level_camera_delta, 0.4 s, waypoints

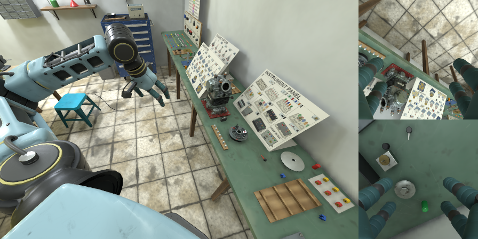R 655 550 -125, -1 100 0, 30 0 95, 63, tips 19 -40 131, 19 40 131, -19 40 131, -19 -40 131. L -100 329 414, 18 94 29, -85 0 53, 89, tips 18 53 131, 19 -52 131, -19 -52 131, -19 53 131. Base. Head 31 49. Camera 1467, 0 75 66, 100 0 0

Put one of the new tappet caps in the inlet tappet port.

R539557453499501499501t500499500i500500500m500500500r500500500 L501500500500500500499t500500500i500500500m500500500r500500500 B500500500
